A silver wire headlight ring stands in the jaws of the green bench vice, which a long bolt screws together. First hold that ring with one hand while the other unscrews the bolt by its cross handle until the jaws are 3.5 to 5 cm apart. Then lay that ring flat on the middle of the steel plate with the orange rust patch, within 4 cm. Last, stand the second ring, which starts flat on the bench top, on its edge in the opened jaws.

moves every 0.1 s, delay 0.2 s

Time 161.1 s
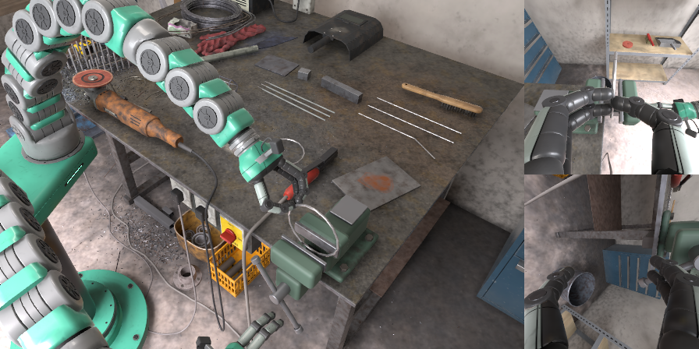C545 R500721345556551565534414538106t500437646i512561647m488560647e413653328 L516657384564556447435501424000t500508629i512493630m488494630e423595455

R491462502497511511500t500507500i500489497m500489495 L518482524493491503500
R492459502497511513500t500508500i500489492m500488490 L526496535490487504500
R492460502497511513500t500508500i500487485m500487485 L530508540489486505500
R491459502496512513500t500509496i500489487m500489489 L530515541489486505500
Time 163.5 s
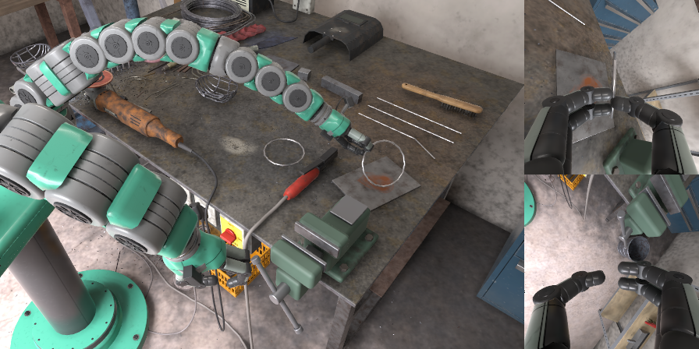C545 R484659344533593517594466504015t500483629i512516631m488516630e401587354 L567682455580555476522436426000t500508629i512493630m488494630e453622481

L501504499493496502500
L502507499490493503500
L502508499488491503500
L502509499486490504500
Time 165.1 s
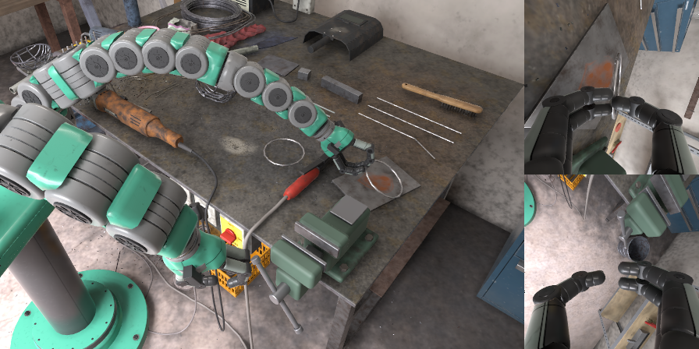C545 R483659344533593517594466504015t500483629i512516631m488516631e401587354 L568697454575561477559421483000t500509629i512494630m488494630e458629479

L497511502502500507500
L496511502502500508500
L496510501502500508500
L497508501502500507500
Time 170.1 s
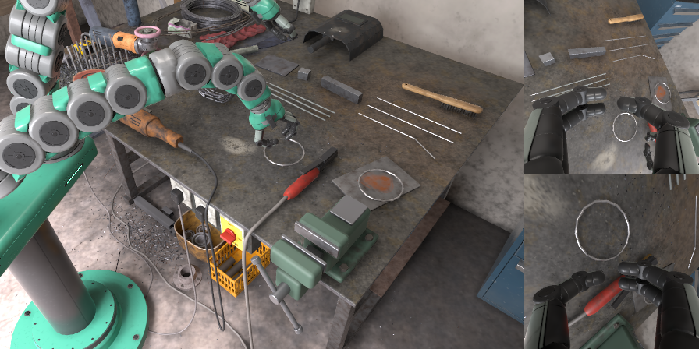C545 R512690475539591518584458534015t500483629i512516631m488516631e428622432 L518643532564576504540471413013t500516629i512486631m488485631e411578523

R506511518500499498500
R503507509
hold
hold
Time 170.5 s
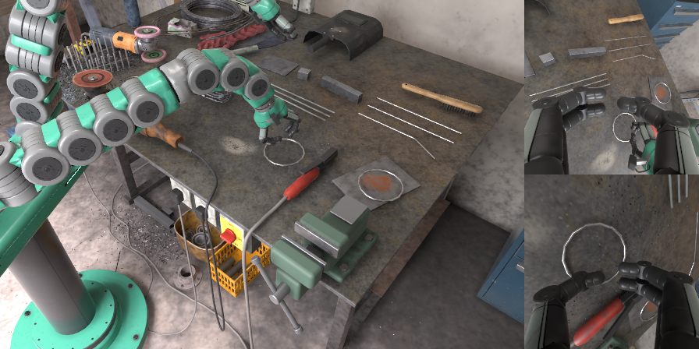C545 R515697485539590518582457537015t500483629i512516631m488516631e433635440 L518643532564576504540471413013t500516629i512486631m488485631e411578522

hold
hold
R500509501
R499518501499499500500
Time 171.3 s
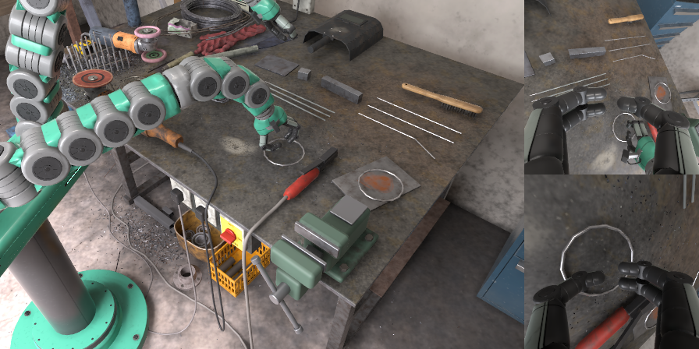C545 R514704485540590518582457538015t500483629i512516631m488516631e432638441 L518643532564576504540471413013t500516629i512486631m488485631e411578522

R482505493497500507500
R480504491496500509500
R480503491496500509500t500499500
R480503491496500509500
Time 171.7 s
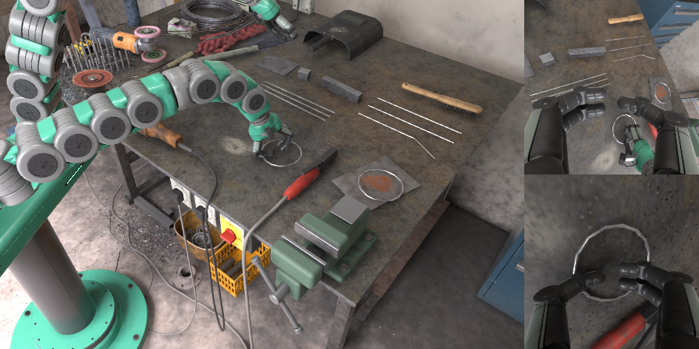C545 R508708483533593515585464539015t500484629i512516631m488516631e431637440 L518643532564576504540471413013t500516629i512486631m488485631e411578522

R480502492496500509500
R480500493496500509500
R487492496497500508500
R493484498497502507500e508506506
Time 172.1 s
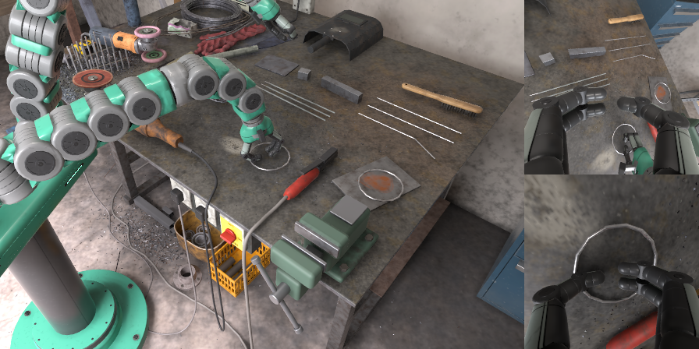C545 R499709479521597509589477540016t500483629i512516631m488516631e431634440 L518643532564576504540471413013t500516629i512486631m488485631e411578522

R495484500499508505500e504497511
R493489503500514504500e497490512
R490493505501517503500
R489494505501518503500
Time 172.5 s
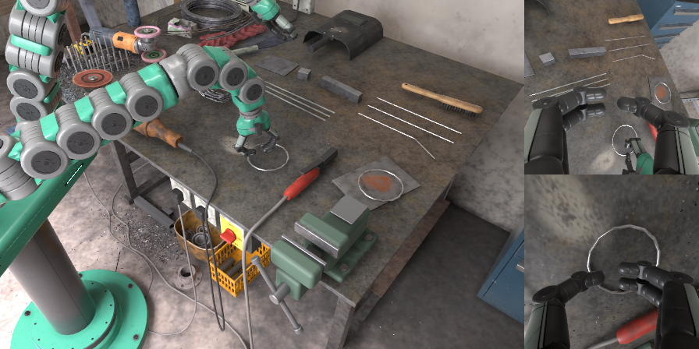C545 R496704478513599506593485534016t500483629i512516631m488516631e432633442 L518643532564576504540471413013t500516629i512486631m488485631e411578522

R489494505502519502500
R490494505502520502500
R489494505501519502500
R489494505501519502500
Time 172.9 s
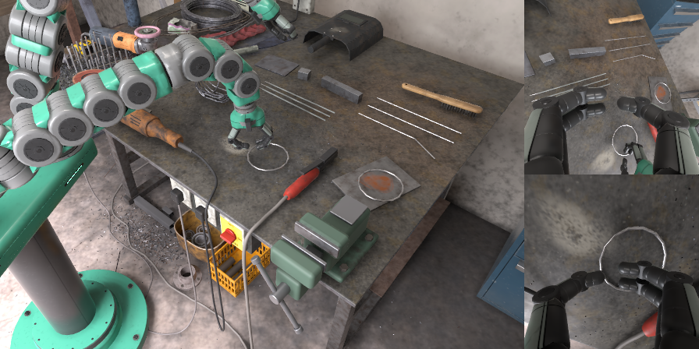C545 R491701480511599505599488507016t500483629i512516631m488516631e429627445 L518643532564576504540471413013t500516629i512486631m488485631e411578523

R490495504502518502500
R491496503502515502500
R493497503501511501500
R495497502500508501500
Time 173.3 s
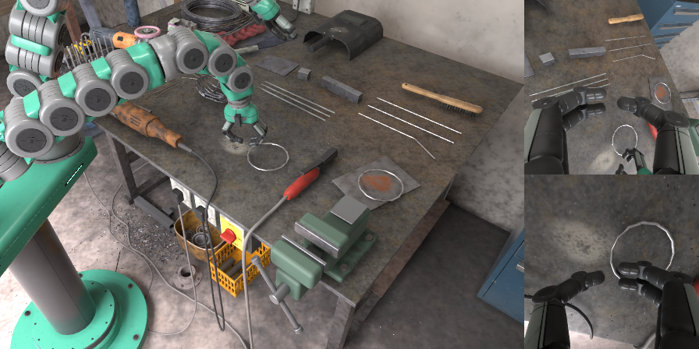C545 R487699482510599505598491482016t500483629i512516631m488516631e425623448 L518643532564576504540471413013t500516629i512486631m488485631e411578522

R498498501
R500499501500501500500
R500500500
hold
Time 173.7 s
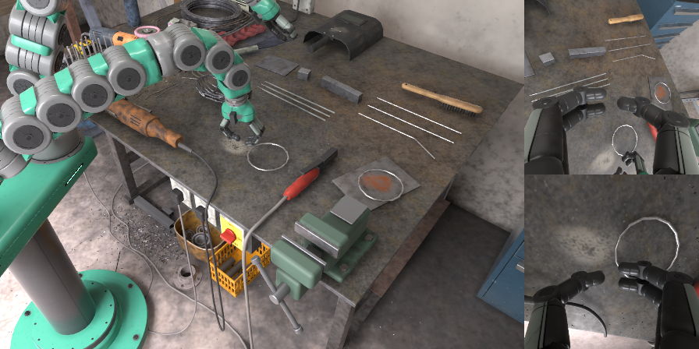C545 R485698483509599505595493470016t500483629i512516631m488516631e424621449 L518643532564576504540471413013t500516629i512486631m488485631e411578522

hold
hold
R500500499500497500500
R501500498499494500500
R502500496499491500500
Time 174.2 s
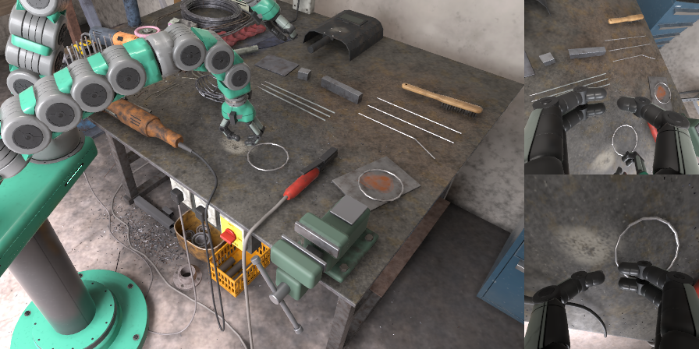C545 R485698483509599505595493470016t500483629i512516631m488516631e424621449 L518643532564576504540471413013t500516629i512486631m488485631e411578522

R502501495499488499500
R502501493499486499500
R502500493498485499500
R502500493498486499500
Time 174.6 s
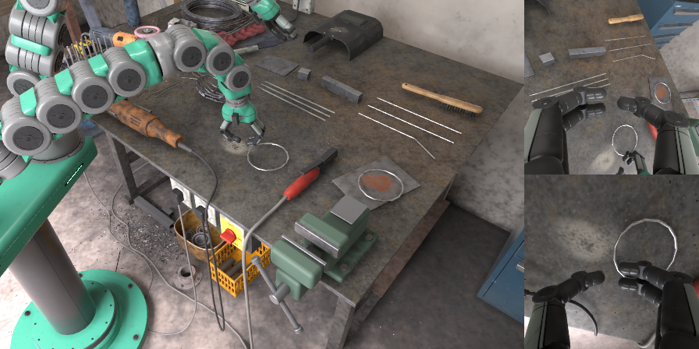C545 R485699481509599505598492483016t500483629i512516631m488516631e424621447 L518643532564576504540471413013t500516629i512486631m488485631e411578522

R502500495499487500500
R501500497499490500500
R501500497499494500500
hold
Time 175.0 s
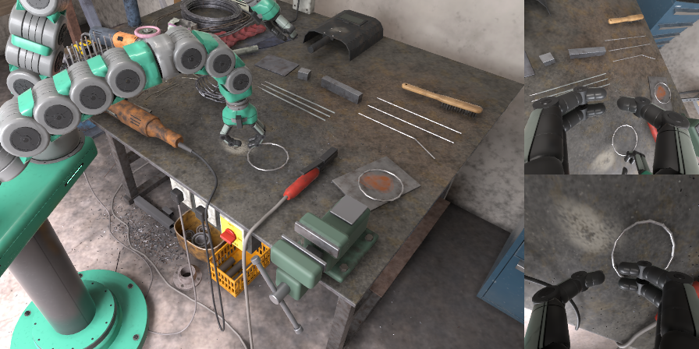C545 R486699478509599504599490504016t500483629i512516631m488516631e425620445 L518643532564576504540471413013t500516629i512486631m488485631e411578522

hold
hold
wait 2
R502509502499499503500
R505519503498499506500
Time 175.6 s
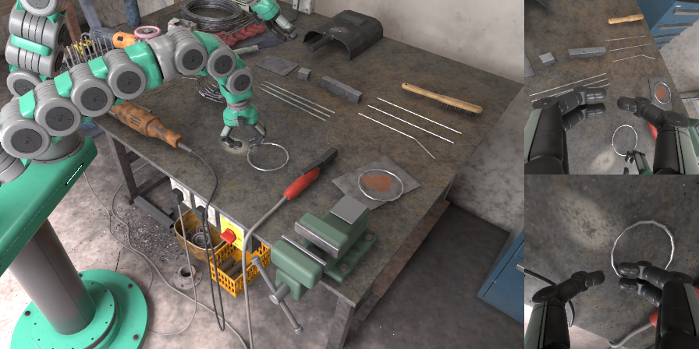C545 R486699478509599504599490509016t500483629i512516631m488516631e425621445 L518643532564576504540471413013t500516629i512486631m488485631e411578522

R506527503498500506500
R504529503498500505500e515539509
R502523501e508523509
R501513501e501506506
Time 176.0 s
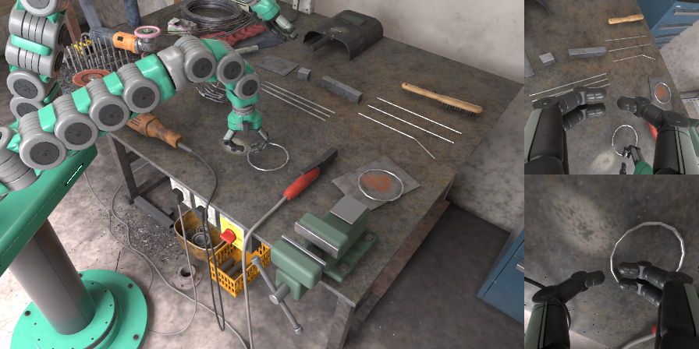C545 R488705479503600502599497510016t500483629i512516631m488516631e431632446 L518643532564576504540471413013t500516629i512486631m488485631e411578522

R500507500e499499503
hold
R500501500500500500500
hold
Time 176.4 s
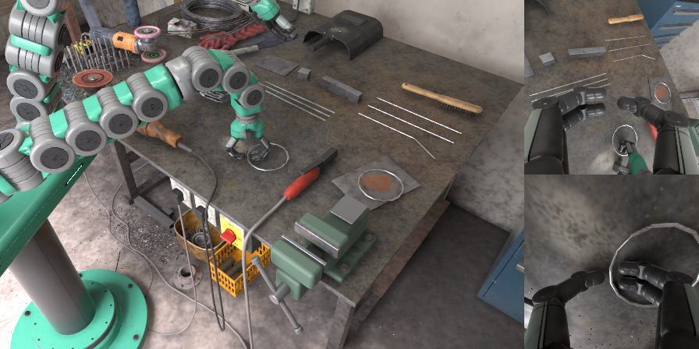C545 R488711479500600501599500510016t500483629i512516630m488516630e433638449 L518643532564576504540471413013t500516629i512486631m488485631e411578522

Rt500503500i500497500m500498500
Rt500505500i500495500m500495500
hold
Rt500504500i500495500m500496500
Ri500495500m500496500
Rt500503501m500496501
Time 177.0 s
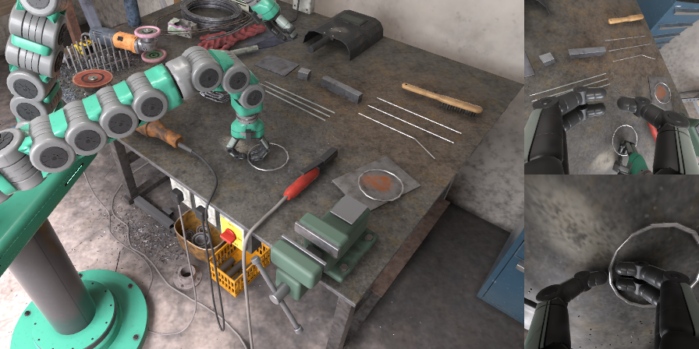C545 R488712479500600501599500510008t500487629i512512630m488512630e433638449 L518643532564576504540471413013t500516629i512486631m488485631e411578522

Rt500503501i500496501m500496501
Rt500499500i500501500m500496500
R500501500t500501499i500498499m500499499
Rt500506495i500495496m500496496
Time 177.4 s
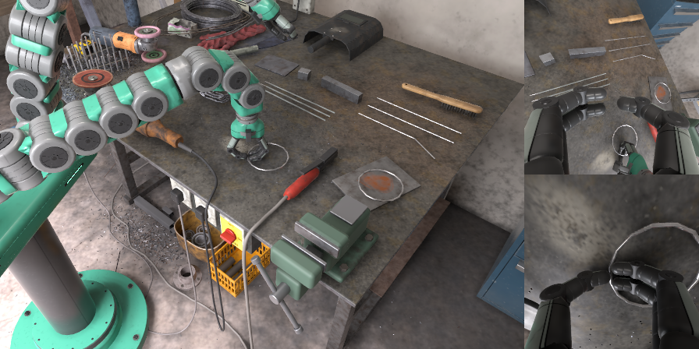C545 R488711479500600501599500510001t500490630i512508631m488508631e433638449 L518643532564576504540471413013t500516629i512486631m488485631e411578522

Rt500510493i500491495m500493495
Rt500510493m500492495
Rt500510494i500490495
Rm500491495
hold
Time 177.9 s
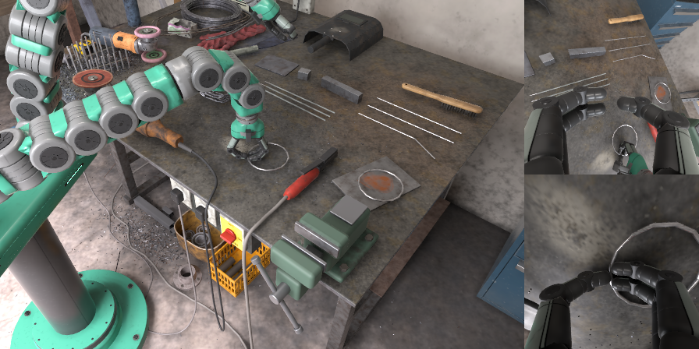C545 R488712479500600501599500510000t500491628i512508630m488507630e433638449 L518643532564576504540471413013t500516629i512486631m488485631e411578522

hold
R499491500501500498500
R498480499502500496500
R496467496504501495500
R496461493506503494500
R496459486510506497500
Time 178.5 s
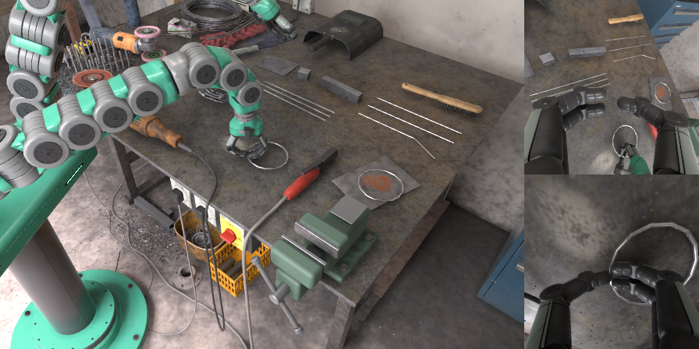C545 R488708479503600502599497510000t500491628i512508631m488507630e430632448 L518643532564576504540471413013t500516629i512486631m488485631e411578522

R496462481514508501500
R497466478516510502500
R497466478516510503500
R496469478516510504500i500490493
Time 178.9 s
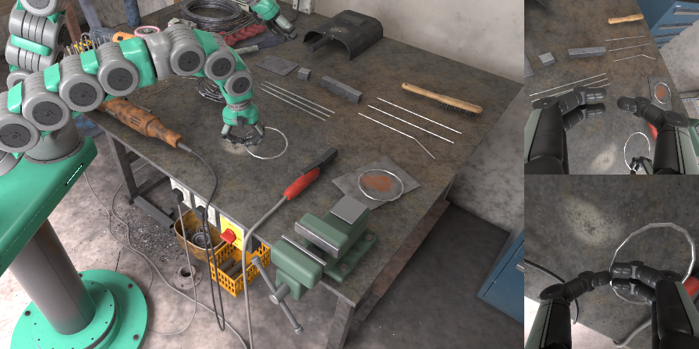C545 R486693475508599513600491503000t500491628i512508631m488507630e424613437 L518643532564576504540471413013t500516629i512486631m488485631e411578523

R497467478516510503500
R497470477516510504500
R498472477516510504500
R501471476515511504500
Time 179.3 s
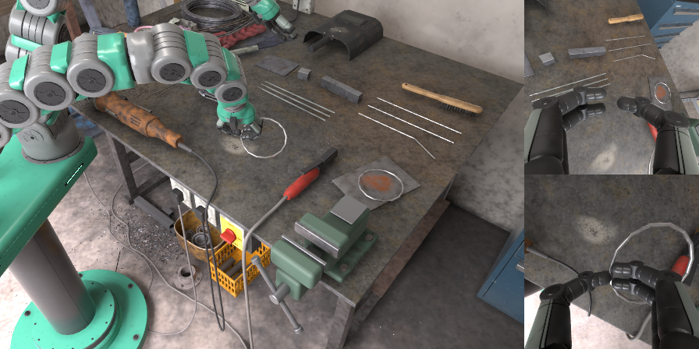C545 R485677465508592538599497484000t500491628i512508631m488507630e420602420 L518643532564576504540471413013t500516629i512486631m488485631e411578523

R502474476515511505500
R503478475515510506500
R505479474515510506500
R507480474515510507500
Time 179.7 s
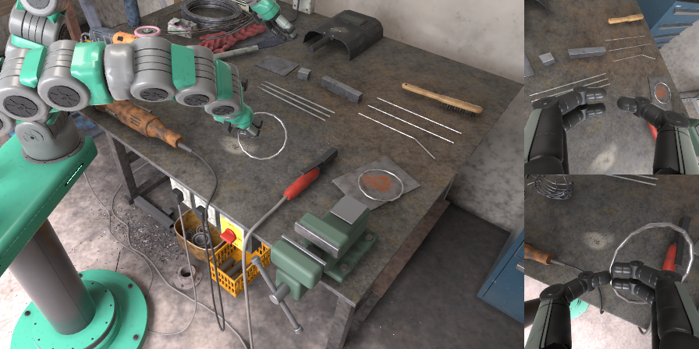C545 R485665455511582556595509469000t500491628i512508631m488507630e417597402 L518643532564576504540471413013t500516629i512486631m488485631e411578523

R509482473515510507500t500509495i500489493m500491494
R510484473515510508500
R511486473514509508500
R512488473514509508500
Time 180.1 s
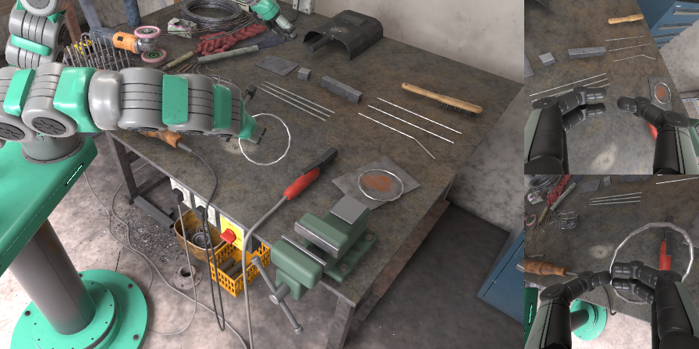C545 R488656444513569571587526459000t500491628i512508631m488507630e417600387 L518643532564576504540471413013t500516629i512486631m488485631e411578523

R512488472515510509500
R512486472515510508500
R512487473514510508500
R511487473514510509500
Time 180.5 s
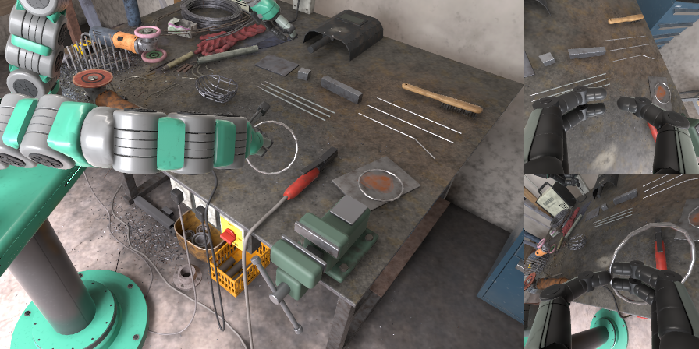C545 R493650433516554582576546455000t500491628i512508631m488507630e419607376 L518643532565576504540471413013t500516629i512486631m488485631e411578523

R512487473514510509500
R512488473514510508500
R512490473515510508500
R512490472515510508500
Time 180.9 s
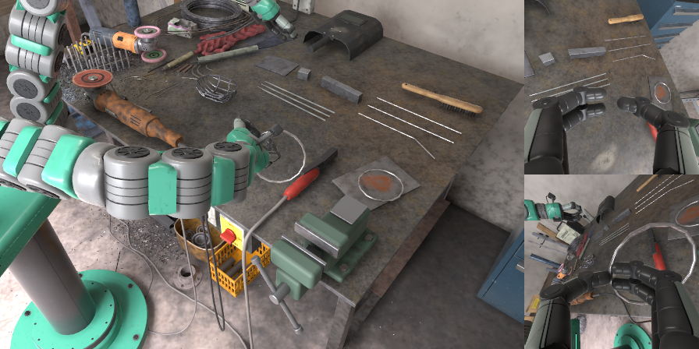C545 R498644421522539589562564456000t500491628i512508631m488507630e420614367 L518643532565576504540471413013t500516629i512486631m488485631e411578522

R513492473514510509500
R514494472513511509500
R515496472513511509500
R515498472513511510500t500509496i500489492
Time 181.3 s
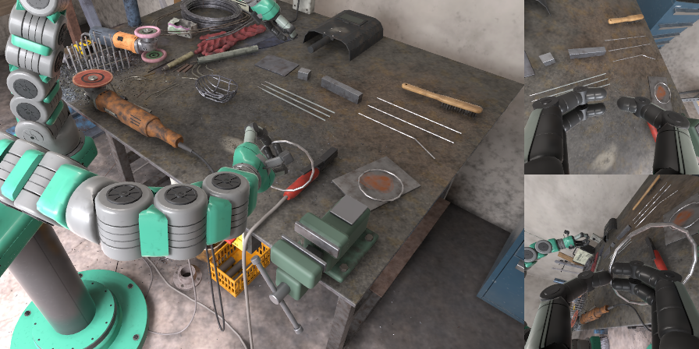C545 R504639410532524592547580463000t500491628i512508631m488507630e420620359 L518643532565576504540471413013t500516629i512486631m488485631e411578522

R515500472513511510500
R515501472512511510500
R516501472512511510500
R517502471512511510500
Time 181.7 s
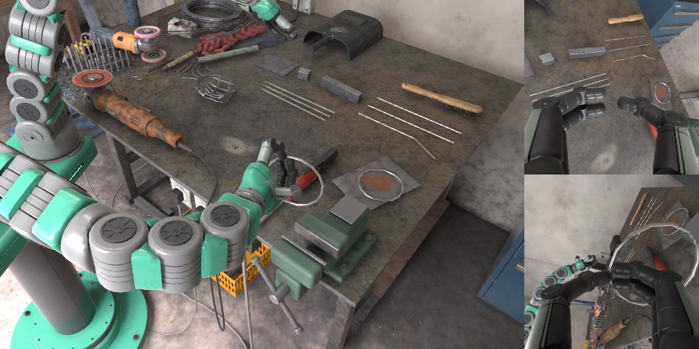C545 R511638398544512589529592473000t500491629i512508631m488507631e420625352 L518643532564576504540471413013t500516629i512486631m488485631e411578522

R516502472512511510500
R515502474511511510500
R514502477509510509500
R510502484507507506500
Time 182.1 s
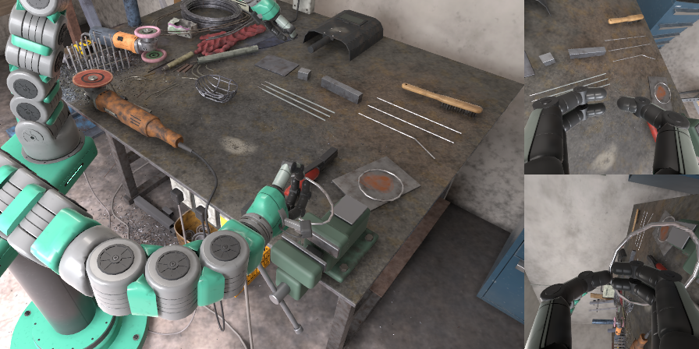C545 R518639385556505583511599487000t500491629i512508631m488507631e420629347 L518643532564576504540471413013t500516629i512486631m488485631e411578522

R506502490505504504500
R503501495
R501500498500502501500
hold
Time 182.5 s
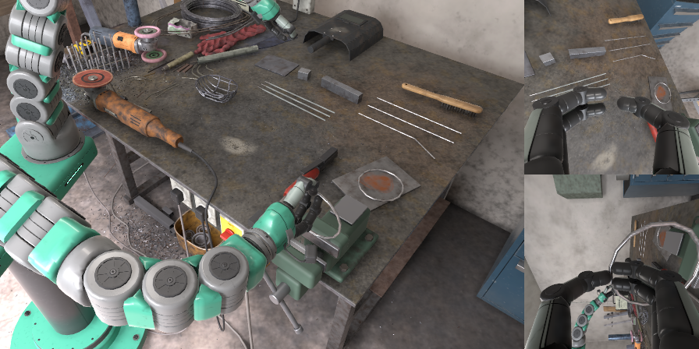C545 R523639378564502577500600498000t500491629i512508631m488507631e420630345 L518643532564576504540471413013t500516629i512486631m488485631e411578522

R500500500
hold
hold
R499509500501500500500
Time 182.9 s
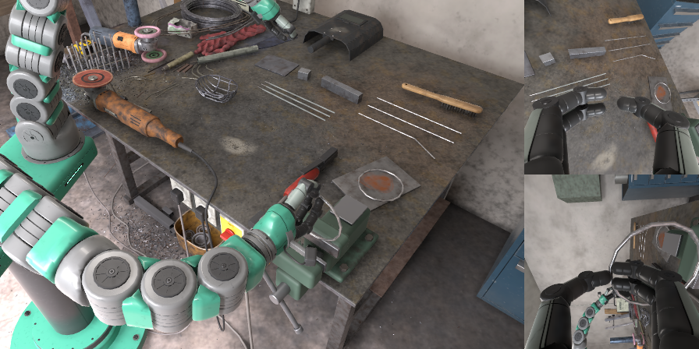C545 R524640377565502576499600498000t500491629i512508631m488507631e419629345 L518643532564576504540471413013t500516629i512486631m488485631e411578522

R498520498502500500500
R497529497502500500500e500521500
R497533496
R497532495501500500500
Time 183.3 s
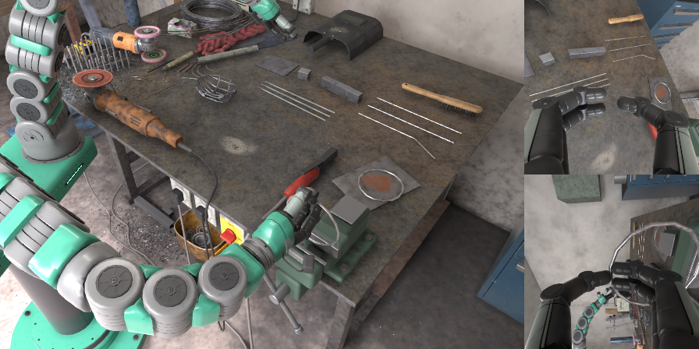C545 R523645377565501576499600500000t500491629i512508631m488507631e419631344 L518643532564576504540471413013t500516629i512486631m488485631e411578522

R496528495t500508496i500488491m500490492
R497520496
R498511498t500507497i500489492m500491493
R499505499t500504499i500491493m500493495
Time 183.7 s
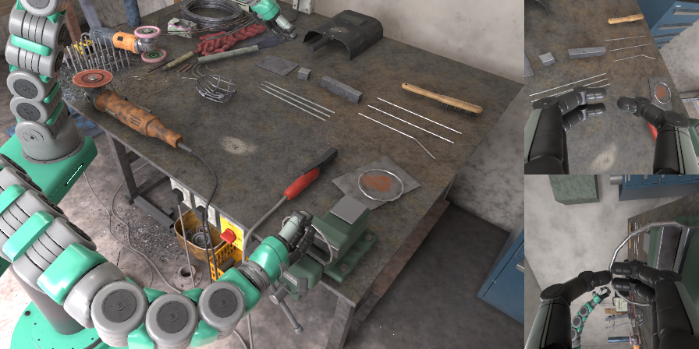C545 R521658375565500576499600501000t500491629i512508631m488507631e419640344 L518643532564576504540471413013t500516629i512486631m488485631e411578522

Rt500502500i500493495m500495496
Rt500501500i500496496m500497497
hold
Rt500501500i500497497m500498498
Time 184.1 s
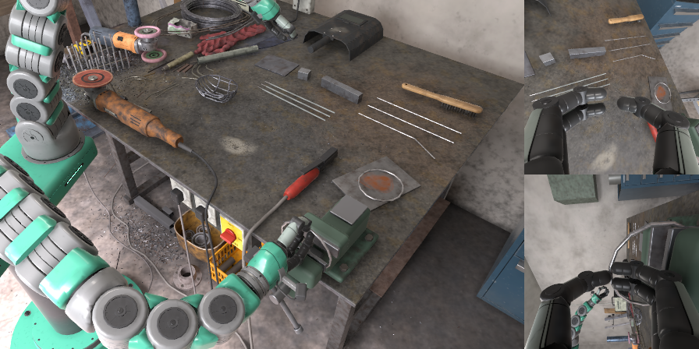C545 R521660374565500576499600501000t500491629i512508631m488507631e419642343 L518643532564576504540471413013t500516629i512486631m488485631e411578522

R500500500t500501500i500499499m500499499
R500501500t500499500i500500501m500500501
Rt500498500i500501500m500501500
Rt500497500i500502500m500502500
Rt500497500i500503500m500503500
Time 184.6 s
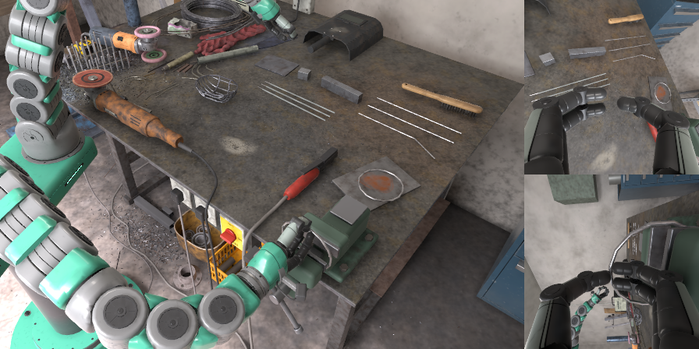C545 R521660374565500576499600501001t500490629i512508631m488508631e419642343 L518643532564576504540471413013t500516629i512486631m488485631e411578522

R499500499t500494500i500507500m500507500
R494499493i500507500m500507500
R488496486t500496501
R481488479
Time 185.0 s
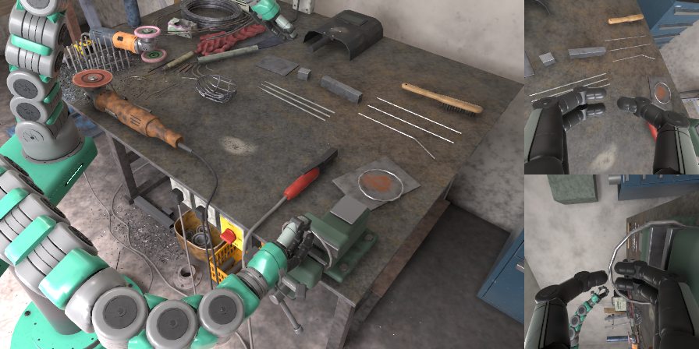C545 R521660374565500576499600501011t500485629i512513631m488513631e419642343 L518643532564576504540471413013t500516629i512486631m488485631e411578522

R477481474500500500500
R476477471t500499500
R477476474
R482480479e485490488
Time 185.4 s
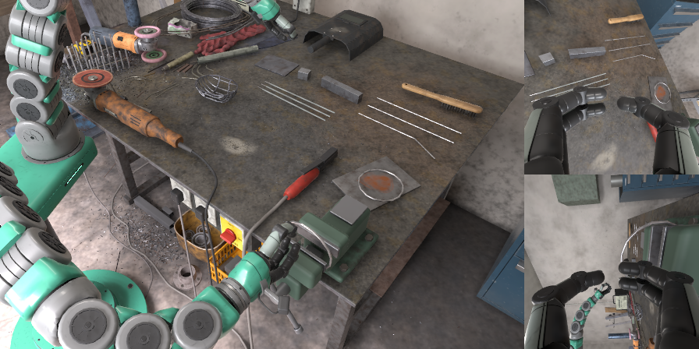C545 R514655366565500576499600501017t500482630i512517631m488517631e412638336 L518643532564576504540471413013t500516629i512486631m488485631e411578523

R489488486
R495495493
hold
hold
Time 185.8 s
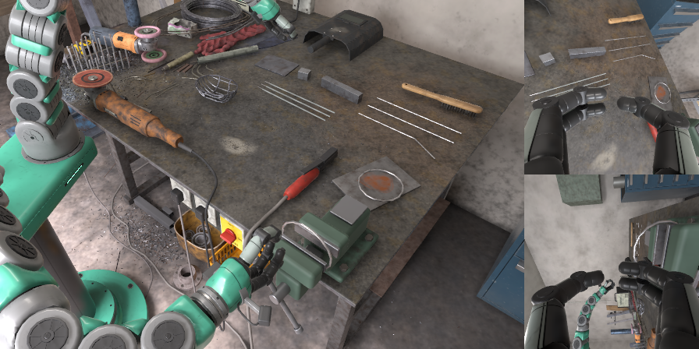C545 R506647356565500576499600501018t500482630i512517631m488517631e405633331 L518643532564576504540471413013t500516629i512486631m488485631e411578523

R500500500
hold
hold
hold
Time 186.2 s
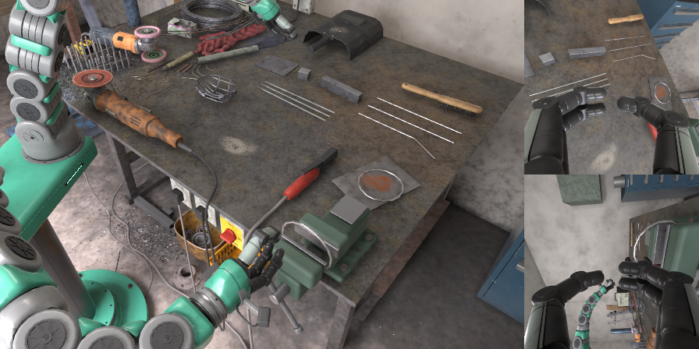C545 R506647356565500576499600501018t500482630i512517631m488517631e405633330 L518643532564576504540471413013t500516629i512486631m488485631e411578522

hold
hold
hold
hold
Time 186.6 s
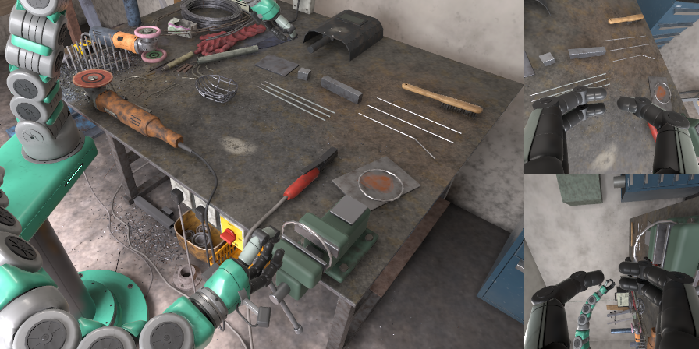C545 R506647356565500576499600501018t500482630i512517631m488517631e405633330 L518643532564576504540471413013t500516629i512486631m488485631e411578522

done
